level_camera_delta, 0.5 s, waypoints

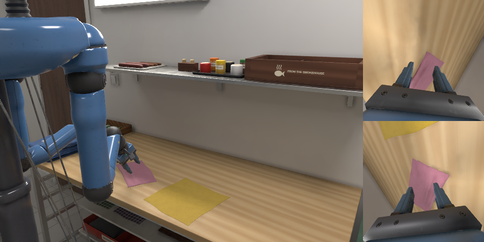R -243 627 1279, 28 87 42, -57 50 -65, 50. L -412 631 1430, 39 86 33, 57 -51 64, 50. Base. Camera 724, -1 30 95, 100 2 0

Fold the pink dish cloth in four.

R520499531490469512507 L500499477485473506504 B500500500
